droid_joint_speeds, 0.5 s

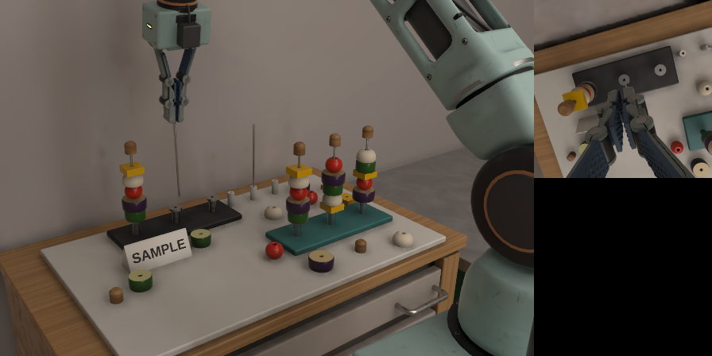R joints -7 41 0 61 -1 68 4, 687 75 240, 18 1 -98, 6 -100 0, 2. Torso joints 435. Base. Camera -242 476 517, 78 -50 -37, -54 -84 0

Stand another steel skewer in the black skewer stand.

[-0.01, 0.04, 0.00, -0.01, 0.00, -0.03, 0.01, 1.00, 0.000, 0.000, 0.000, 0.000]
